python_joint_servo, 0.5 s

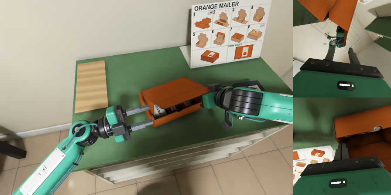R joints 60 62 -77 123 -148 61 65, 595 -266 98, 69 10 -72, -12 99 2, 2. L joints 35 34 -53 103 -43 39 41, 522 -23 167, 0 -100 10, 57 8 82, 44. Torso joints 660. Base. Camera 298 37 612, 54 -14 -83, -26 -97 -1
right.servo_j([1.041, 1.088, -1.340, 2.151, -2.584, 1.068, 1.138])
right.gripper.move(0.002)
left.servo_j([0.613, 0.594, -0.918, 1.803, -0.758, 0.674, 0.709])
left.gripper.move(0.044)
torso.move(0.660)
base.move(0.000, 0.000, 0.000)

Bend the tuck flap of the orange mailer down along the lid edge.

right.servo_j([1.043, 1.086, -1.341, 2.144, -2.569, 1.071, 1.131])
right.gripper.move(0.004)
left.servo_j([0.645, 0.566, -0.942, 1.784, -0.776, 0.665, 0.722])
left.gripper.move(0.032)
